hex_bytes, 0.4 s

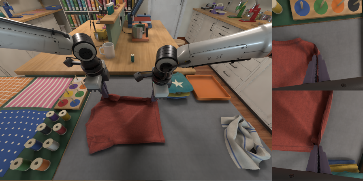R 90 399 333, 0 97 24, -1 -24 97, 3. L -152 378 340, 0 99 17, -1 -17 99, 5. Base. Head 0 46. Camera 1257, 0 72 70, 100 0 0

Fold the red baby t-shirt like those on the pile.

80475A7A26A17FF802FFF8006AF78272280B804F2E800800800800800
